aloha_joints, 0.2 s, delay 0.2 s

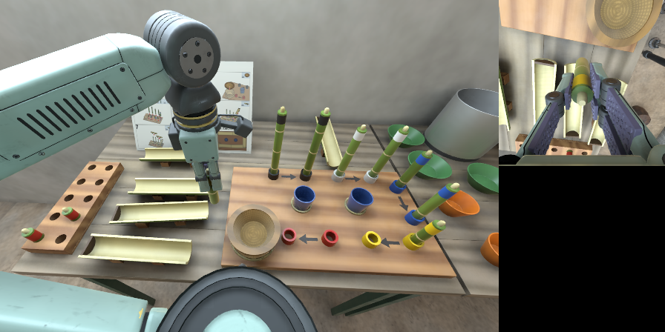R joints -83 112 56 132 51 98 31, 506 33 187, 0 1 -100, -100 0 0, 19. Torso joints 591. Base. Head -8 48. Camera 234 -11 518, 66 -9 -74, -14 -99 0
[-1.441, 1.960, 0.982, 2.299, 0.897, 1.708, 0.546, 0.16, 0.591, 0.000, 0.000, 0.000, -0.140, 0.839]

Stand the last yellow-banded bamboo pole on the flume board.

[-1.130, 2.000, 0.930, 2.342, 0.823, 1.670, 0.174, 0.00, 0.589, 0.000, 0.000, 0.000, -0.140, 0.838]
